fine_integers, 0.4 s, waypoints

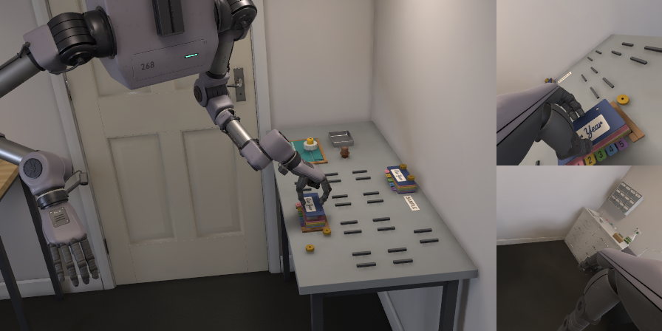R 304 -370 1028, 0 0 -100, 100 0 0, 96, tips 15 -12 123, 26 105 124, 5 106 125, -16 106 122, -40 102 103. L 196 353 863, 0 0 -100, -49 -87 0, 41, tips 14 -17 124, 23 -72 125, 5 -74 125, -12 -42 56, -28 -40 51. Base. Camera 1332 -520 1709, -78 45 -45, 53 84 -8
30415,-37016,102827,22212,22212,-1,9600,1500,-1206,12306,2592,10543,12444,500,10634,12532,-1610,10619,12174,-3972,10202,10318,19595,35283,86264,30412,-7870,19,4117,1410,-1660,12447,2271,-7168,12506,500,-7387,12534,-1173,-4238,5590,-2765,-3976,5141,0,0,0

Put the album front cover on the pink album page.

30418,-37014,102825,22212,22212,-2,9600,1499,-1201,12307,2592,10539,12445,500,10631,12533,-1610,10615,12175,-3972,10200,10320,19643,35312,85806,30410,-7864,18,2651,1658,-3450,12100,2173,-6404,12327,500,-6501,12260,-1162,-4242,5582,-2744,-3983,5134,8,-3,0
